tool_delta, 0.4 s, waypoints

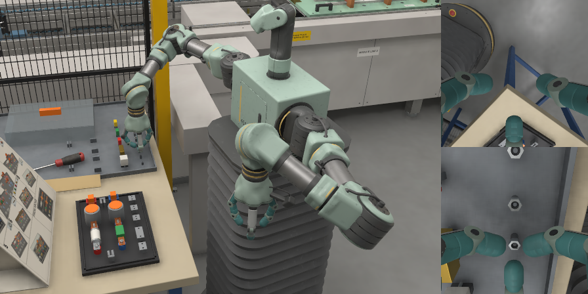R -275 1139 1690, 0 100 0, 97 0 -24, 18, tips 0 -17 133, 15 8 133, -15 8 132. L 95 868 969, 0 100 0, -7 0 -100, 47, tips 0 32 146, 27 -16 146, -27 -16 147. Base. Camera 2027, 1 56 83, 100 -3 0

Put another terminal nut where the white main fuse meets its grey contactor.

R500500509500499501499t500501499i500501500m500500500 L500500500500500501501t500500501i501500501m500500500 B500500500
